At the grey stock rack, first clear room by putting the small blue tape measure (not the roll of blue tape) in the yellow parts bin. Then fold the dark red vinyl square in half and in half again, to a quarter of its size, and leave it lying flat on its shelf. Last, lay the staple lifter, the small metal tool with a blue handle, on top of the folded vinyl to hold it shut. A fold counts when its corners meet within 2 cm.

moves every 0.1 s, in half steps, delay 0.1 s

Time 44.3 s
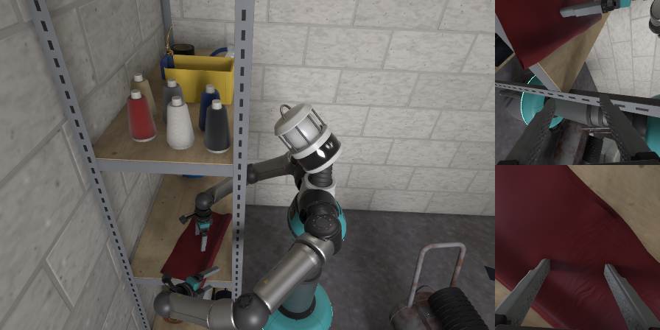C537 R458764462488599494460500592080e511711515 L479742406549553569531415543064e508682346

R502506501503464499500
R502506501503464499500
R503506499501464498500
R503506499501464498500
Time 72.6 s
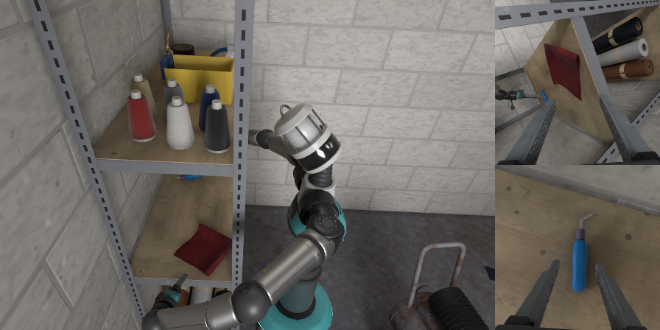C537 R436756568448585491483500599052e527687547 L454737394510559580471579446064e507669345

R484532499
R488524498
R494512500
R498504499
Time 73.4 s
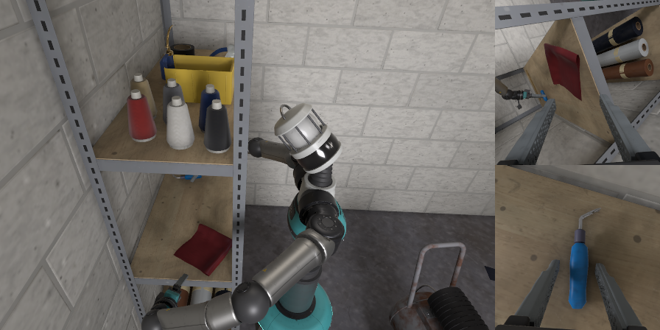C537 R432763568448585491483500599052e518692539 L454737394510559580471579446064e507669345

R500500500500500500460
R502500501500500500466
hold
hold
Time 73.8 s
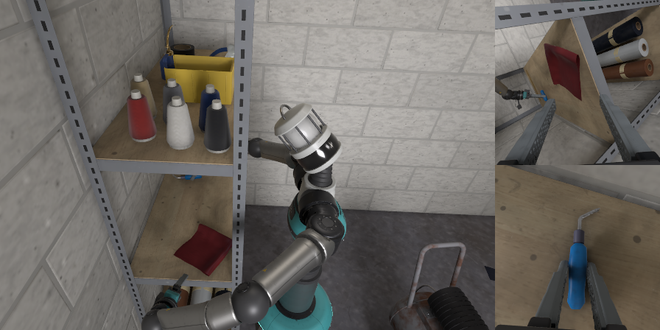C537 R432763568448585491483500598026e518692538 L454737394510559580471579446064e507669345

hold
R498476499
R499450496
R503436484
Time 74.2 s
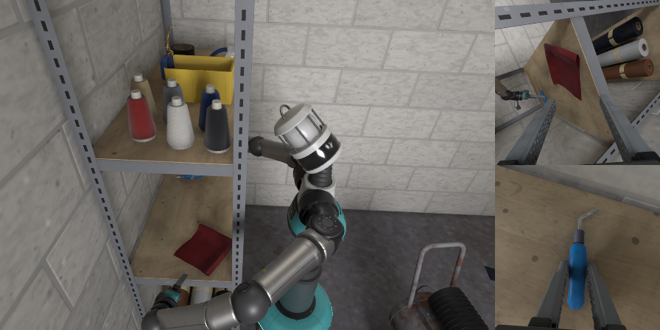C537 R432760567448585491483500598026e519691540 L454737394510559580471579446064e507669345

R507440465500498500500
R515452442500496500500
R521464423500494500500
R524474405498492499500
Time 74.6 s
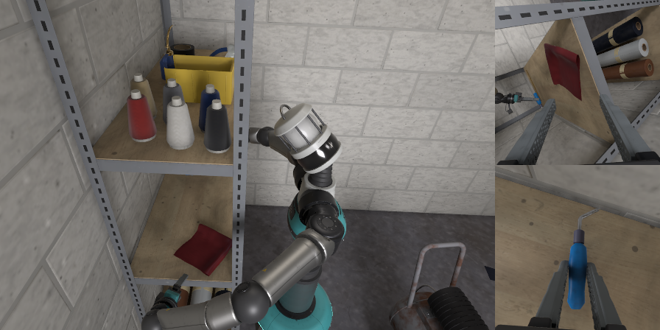C537 R434748558448585491481499598026e529683549 L454737394510559580471579446064e507669345

R524482394498492499500
R526488393498492499500
R526490393498492499500
R528492393498492499500
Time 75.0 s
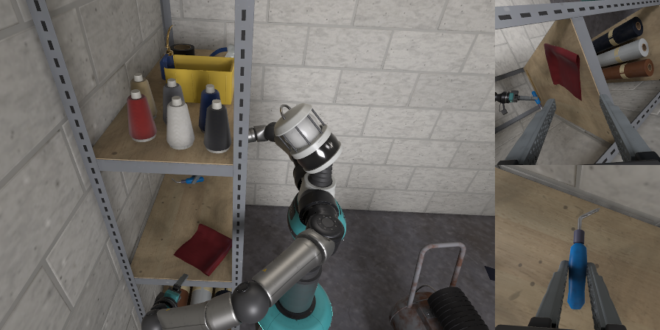C537 R440744537449585488475499597026e537680553 L454737394510559580471579446064e507669345

R527494391498490499500
R528496393498490499500e490498497
R528498393498492499500
R526498393498492499500
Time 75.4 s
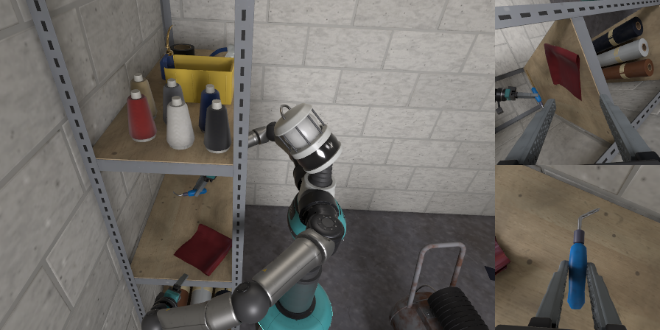C537 R447743513450585485469499595026e537679553 L454737394510559580471579446064e507669345

R528500393500492500500
R528500393500492500500
R527502395498492499500
R527506395498492499500
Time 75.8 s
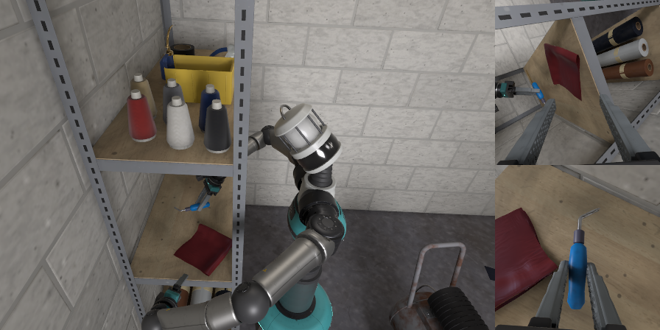C537 R453743490451585482464499593026e531682550 L454737394510559580471579446064e507669345

R527508395500492500500e449522463
R528510393500492500500e445524455
R527516397500492500500e447532449
R524534413500492500500e459540451
